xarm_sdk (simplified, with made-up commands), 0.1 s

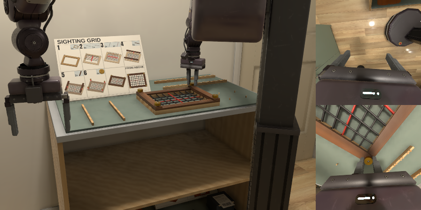R 233 -562 60, 0 0 -100, 98 -22 0, 24. L 449 328 162, 0 0 -100, -88 -47 0, 110. Base. Camera -15 939 463, 26 -91 -32, -96 -27 0
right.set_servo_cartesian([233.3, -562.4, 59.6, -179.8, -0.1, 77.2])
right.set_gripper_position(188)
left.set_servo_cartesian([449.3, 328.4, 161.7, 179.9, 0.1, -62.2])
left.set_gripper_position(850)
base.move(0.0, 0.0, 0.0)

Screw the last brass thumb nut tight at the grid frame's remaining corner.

right.set_servo_cartesian([233.5, -562.8, 59.7, -179.8, -0.1, 64.7])
right.set_gripper_position(2)
left.set_servo_cartesian([449.5, 328.5, 161.6, 179.9, 0.1, -62.2])
base.move(0.0, 0.1, 0.0)
